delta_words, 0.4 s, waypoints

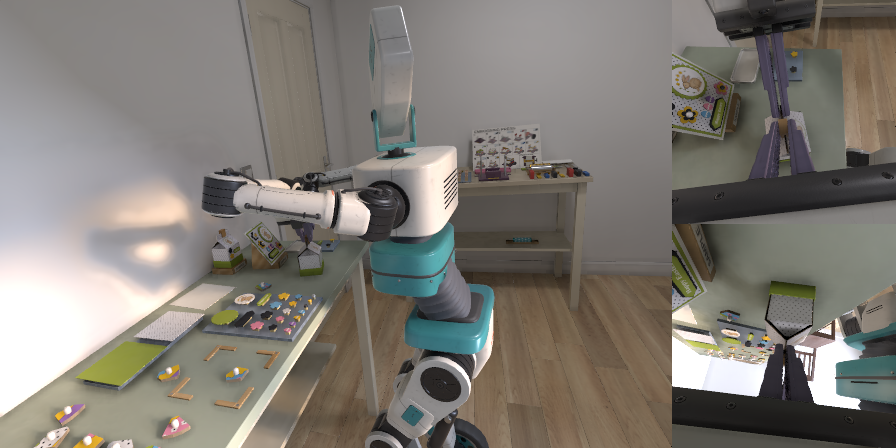R -149 407 1239, -7 57 -82, 100 0 -9, 5. L -150 400 1200, 5 78 63, 100 0 -8, 13. Base. Camera 1377, -4 29 96, 99 12 0

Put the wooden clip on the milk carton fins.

R right 0 tipaway 0 open 22 L down 1 open 15 B500500500
